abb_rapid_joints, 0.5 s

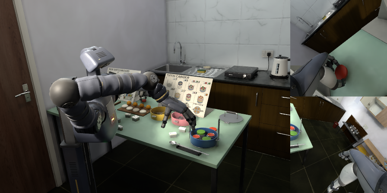R joints -6 130 26 121 105 -56 50, 463 -269 323, 0 0 -100, 100 0 0, 96, tips 15 -12 123, 21 106 124, 4 106 125, -13 107 122, -28 104 102. L joints 88 116 -110 70 86 -35 20, 190 841 26, 0 0 -100, -51 -86 0, 29, tips 15 -16 124, 16 -75 125, 6 -43 69, -10 -40 61, -21 -39 55. Torso joints 627. Base. Camera 440 -1147 764, -11 94 -33, 99 9 -7
T_ROB_R: MoveAbsJ [-6.1,130.0,26.0,121.0,104.9,-56.2,50.0], vmax, fine, tool0;
T_ROB_R: g_MoveTo 96.0;
T_ROB_R: Set_thumb [14.9,-12.0,123.1];
T_ROB_R: Set_index [21.1,105.7,124.2];
T_ROB_R: Set_middle [4.0,106.3,125.3];
T_ROB_R: Set_ring [-12.5,106.7,121.6];
T_ROB_R: Set_little [-28.1,104.4,102.2];
T_ROB_L: MoveAbsJ [88.0,116.2,-109.8,70.4,85.5,-34.5,20.4], vmax, fine, tool0;
T_ROB_L: g_MoveTo 28.8;
T_ROB_L: Set_thumb [14.9,-15.6,124.4];
T_ROB_L: Set_index [15.6,-75.5,125.4];
T_ROB_L: Set_middle [6.5,-43.5,68.7];
T_ROB_L: Set_ring [-9.9,-39.9,60.8];
T_ROB_L: Set_little [-20.7,-39.3,54.6];
Set_torso [627.3];
Set_base [0.0,0.0,0.0];

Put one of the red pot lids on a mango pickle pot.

T_ROB_R: MoveAbsJ [-6.2,130.0,25.9,121.2,104.6,-56.0,50.2], vmax, fine, tool0;
T_ROB_L: MoveAbsJ [85.9,121.3,-97.8,86.9,82.6,-42.8,16.5], vmax, fine, tool0;
T_ROB_L: g_MoveTo 13.9;
T_ROB_L: Set_thumb [16.1,-34.3,121.5];
T_ROB_L: Set_index [17.0,-58.5,121.9];
T_ROB_L: Set_middle [6.5,-43.5,63.8];
T_ROB_L: Set_ring [-9.9,-40.9,57.4];
T_ROB_L: Set_little [-21.0,-40.4,51.8];
Set_torso [629.2];
Set_base [-0.3,0.0,0.0];
